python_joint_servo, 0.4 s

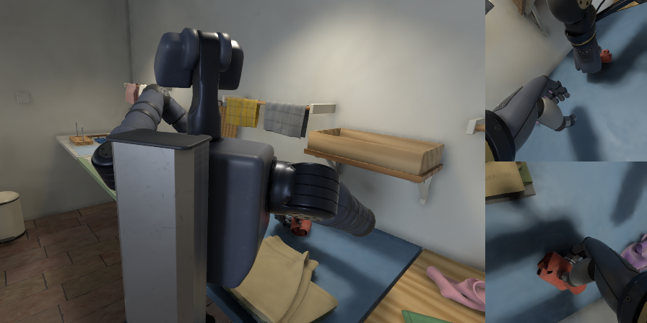R joints 55 29 -64 98 42 -100 -38, 539 -189 34, 24 -73 -65, 13 68 -72, 12, tips 16 30 126, 21 58 126, 3 57 126, -13 53 121, -28 52 109. L joints 120 17 -147 104 160 7 -38, 551 15 103, 11 -14 -98, -59 79 -18, 40, tips 15 -19 124, 21 -74 126, 4 -74 125, -12 -75 122, -28 -77 109. Torso joints 656. Base. Camera -454 -217 556, 93 24 -27, 27 -96 5
right.servo_j([0.967, 0.514, -1.121, 1.703, 0.740, -1.738, -0.666])
right.gripper.move(0.012)
right.move_thumb(0.016, 0.030, 0.126)
right.move_index(0.021, 0.058, 0.126)
right.move_middle(0.003, 0.057, 0.126)
right.move_ring(-0.013, 0.053, 0.121)
right.move_little(-0.028, 0.052, 0.109)
left.servo_j([2.089, 0.291, -2.564, 1.808, 2.794, 0.120, -0.664])
left.gripper.move(0.040)
left.move_thumb(0.015, -0.019, 0.124)
left.move_index(0.021, -0.074, 0.126)
left.move_middle(0.004, -0.074, 0.125)
left.move_ring(-0.012, -0.075, 0.122)
left.move_little(-0.028, -0.077, 0.109)
torso.move(0.656)
base.move(0.000, 0.000, 0.000)

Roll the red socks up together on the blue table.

right.servo_j([0.970, 0.513, -1.124, 1.701, 0.738, -1.741, -0.668])
right.gripper.move(0.010)
right.move_thumb(0.015, 0.030, 0.125)
right.move_index(0.022, 0.064, 0.126)
right.move_middle(0.004, 0.064, 0.126)
right.move_ring(-0.013, 0.064, 0.122)
right.move_little(-0.030, 0.063, 0.111)
